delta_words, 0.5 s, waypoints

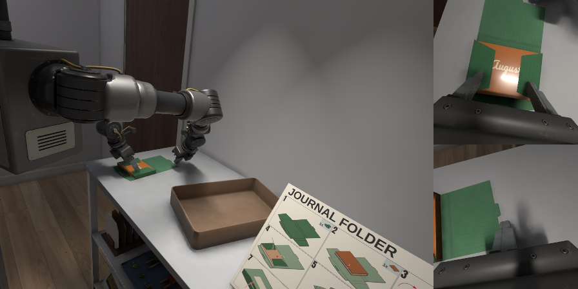R -122 545 1152, -40 82 41, 71 0 70, 0. L -306 529 1020, 34 88 34, 70 0 -71, 88. Base. Camera 561, 5 35 94, 99 -14 0

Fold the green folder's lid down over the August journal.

R left 11 down 1 away 3 ccw 2 L down 5 tipaway 0 close 1 B500500500
